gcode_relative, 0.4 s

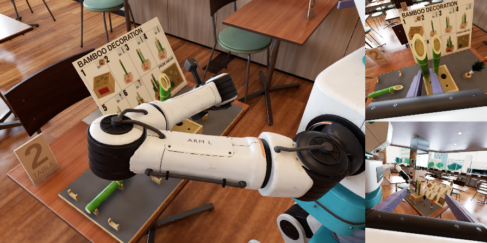R 326 -385 1084, 45 89 -7, 89 -45 -2, 128. L 493 219 881, 71 11 -69, 14 -99 -1, 23. Base. Camera -74 598 1464, 59 -46 -67, -61 -79 0

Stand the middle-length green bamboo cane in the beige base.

T2 G91 G1 X6.2 Y-10.8 Z-13.7 A-0.2 B0.2 C0.3 S0.0
